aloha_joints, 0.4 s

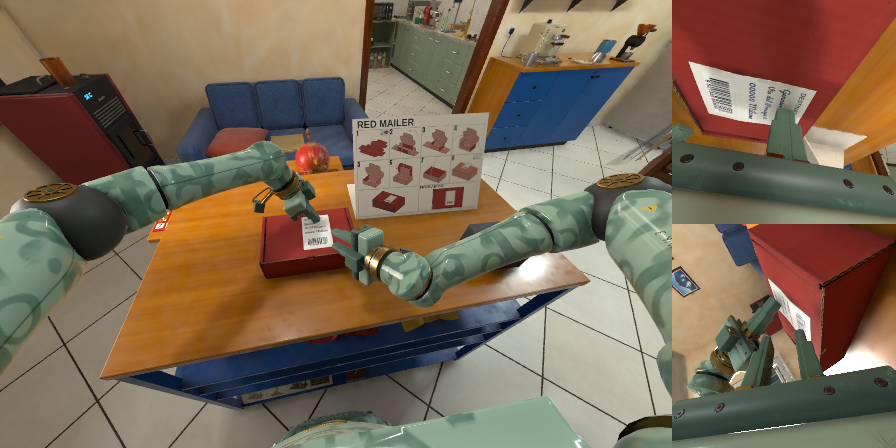R joints 87 42 -121 128 -3 -66 47, 471 -67 119, 79 51 -34, -40 0 -92, 26. L joints 89 10 -98 61 123 -67 -26, 580 -21 91, 5 -43 -90, 100 2 5, 0. Torso joints 356. Base. Head -9 47. Camera 139 -12 533, 68 -10 -73, -15 -99 0
[1.562, 0.180, -1.716, 1.057, 2.153, -1.176, -0.455, 0.00, 1.520, 0.730, -2.120, 2.227, -0.057, -1.155, 0.816, 0.24, 0.356, 0.000, 0.000, 0.000, -0.151, 0.817]

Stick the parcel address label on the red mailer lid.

[1.591, 0.254, -1.757, 1.269, 2.075, -1.110, -0.324, 0.00, 1.615, 1.103, -2.171, 2.322, -0.249, -0.822, 0.705, 0.44, 0.358, 0.000, 0.000, 0.000, -0.151, 0.817]
